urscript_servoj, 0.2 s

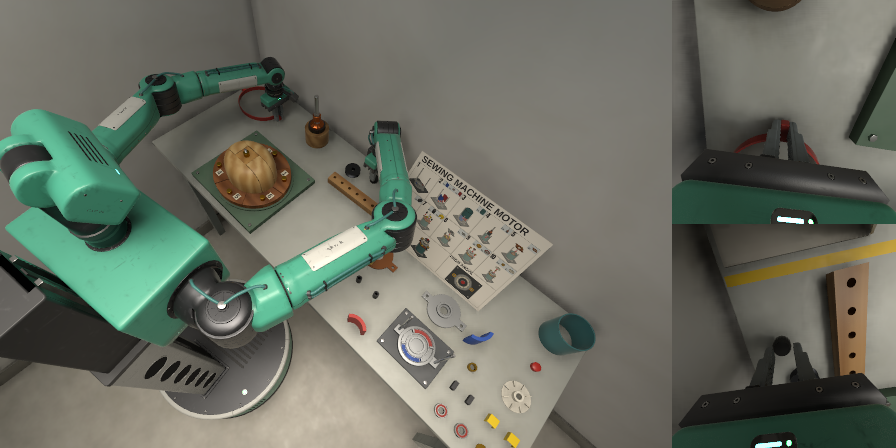R joints 88 26 -102 60 -85 78 -46, 754 -220 46, 0 0 -100, -98 18 0, 28. L joints 80 24 -89 50 85 -82 -74, 781 253 23, 0 0 -100, -99 17 0, 11. Torso joints 570. Base. Camera 53 -482 1015, 41 24 -88, 57 -82 4
servoj([1.5408, 0.4504, -1.7869, 1.0539, -1.4815, 1.3583, -0.7954]) # right
rq_move(190) # right
servoj([1.4001, 0.4227, -1.5475, 0.8714, 1.4802, -1.4309, -1.2835]) # left
rq_move(229) # left
set_torso([0.570])
set_base([0.000, 0.000, 0.0000])

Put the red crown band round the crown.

servoj([1.5413, 0.4518, -1.7870, 1.0563, -1.4819, 1.3578, -0.7942]) # right
servoj([1.4328, 0.4799, -1.5362, 1.0463, 1.4752, -1.4825, -1.1684]) # left
rq_move(254) # left
set_base([0.000, 0.000, 0.0002])
